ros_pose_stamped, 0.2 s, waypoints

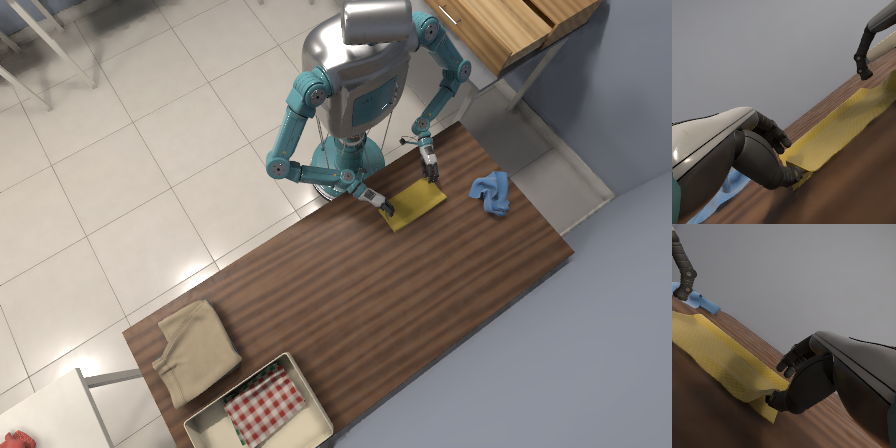R 486 -153 37, 56 30 -77, 76 17 62, 33, tips 15 23 124, 21 70 126, 4 71 125. L 462 81 35, 57 -25 -78, -77 15 -62, 32, tips 15 -23 124, 21 -70 125, 4 -70 125. Base. Camera 783 -613 1487, -24 16 -96, 55 83 0
right_pose: {position: {x: 0.4855, y: -0.1532, z: 0.0367}, orientation: {x: 0.567, y: 0.751, z: 0.306, w: 0.143}}
right_gripper: {position: 0.0329}
right_thumb: {thumb_x: 0.0150, thumb_y: 0.0228, thumb_z: 0.1242}
right_index: {index_x: 0.0211, index_y: 0.0704, index_z: 0.1256}
right_middle: {middle_x: 0.0040, middle_y: 0.0710, middle_z: 0.1255}
left_pose: {position: {x: 0.4620, y: 0.0813, z: 0.0350}, orientation: {x: -0.583, y: 0.742, z: -0.292, w: 0.156}}
left_gripper: {position: 0.0319}
left_thumb: {thumb_x: 0.0151, thumb_y: -0.0233, thumb_z: 0.1243}
left_index: {index_x: 0.0212, index_y: -0.0704, index_z: 0.1253}
left_middle: {middle_x: 0.0045, middle_y: -0.0700, middle_z: 0.1252}
base: {forward: 0.0000, left: 0.0000, turn_left: 0.000}

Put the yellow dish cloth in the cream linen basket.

right_pose: {position: {x: 0.4647, y: -0.1553, z: 0.0424}, orientation: {x: 0.567, y: 0.751, z: 0.306, w: 0.143}}
right_gripper: {position: 0.0334}
right_thumb: {thumb_x: 0.0149, thumb_y: 0.0224, thumb_z: 0.1246}
right_index: {index_x: 0.0212, index_y: 0.0712, index_z: 0.1257}
right_middle: {middle_x: 0.0041, middle_y: 0.0718, middle_z: 0.1253}
left_pose: {position: {x: 0.4409, y: 0.0842, z: 0.0418}, orientation: {x: -0.581, y: 0.745, z: -0.289, w: 0.150}}
left_gripper: {position: 0.0317}
left_thumb: {thumb_x: 0.0150, thumb_y: -0.0225, thumb_z: 0.1246}
left_index: {index_x: 0.0213, index_y: -0.0705, index_z: 0.1252}
left_middle: {middle_x: 0.0045, middle_y: -0.0709, middle_z: 0.1249}
base: {forward: 0.0003, left: 0.0002, turn_left: 0.000}
